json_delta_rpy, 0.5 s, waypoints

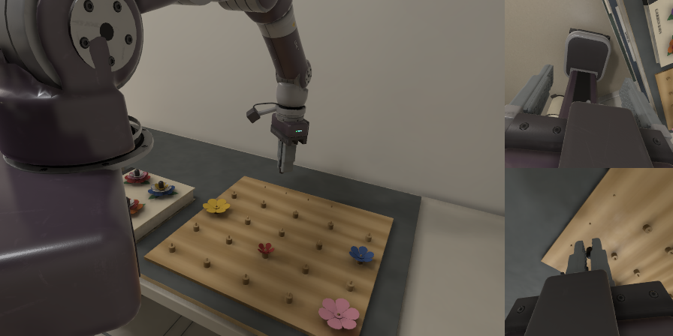R 383 -600 101, 1 0 -100, -100 2 -1, 11. L 349 28 276, 0 0 -100, 0 -100 0, 94. Base. Camera -285 -218 469, 82 -36 -44, -39 -92 4

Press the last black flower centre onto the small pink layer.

{"right": {"position": {"x": 41.8, "y": 197.5, "z": 15.3}, "rotation": {"roll": 0.1, "pitch": 0.5, "yaw": 0.1}, "grip": 0.00}, "left": {"position": {"x": 0.3, "y": 0.4, "z": 0.0}, "rotation": {"roll": -0.1, "pitch": -0.1, "yaw": 0.0}}}
